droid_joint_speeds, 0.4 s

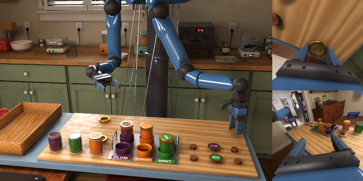R joints -28 -5 105 73 -60 107, 383 157 184, 8 98 -17, 100 -8 0, 86. L joints 91 29 68 0 -97 55, 72 743 48, 1 0 -100, -56 -83 -1, 59. Torso joints 726. Base. Camera 1239 1386 731, -60 -71 -36, -76 65 -2

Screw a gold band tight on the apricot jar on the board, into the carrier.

[0.00, 0.00, -0.01, 0.00, 0.00, 0.00, 0.09, -0.11, -0.05, 0.73, 0.00, -0.59, 0.33, 0.47, 0.000, 0.000, 0.000, 0.000]
